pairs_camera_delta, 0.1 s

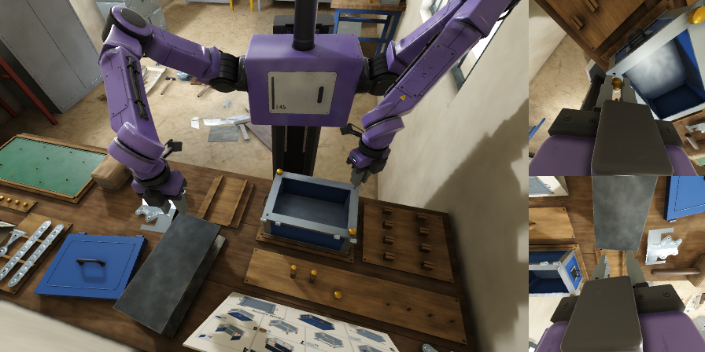R -222 79 617, 4 62 78, -99 -5 10, 33. L 278 9 732, 4 63 78, -91 35 -23, 18. Base. Camera 765, -4 -62 -78

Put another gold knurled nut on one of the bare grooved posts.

R: position x=+0 y=+1 z=+0 | L: position x=+2 y=-2 z=+10 rotation rx=+0.0 ry=-3.0 rz=-3.4 grip=-18 | base forward=+0 left=+0 turn_left=+0.0
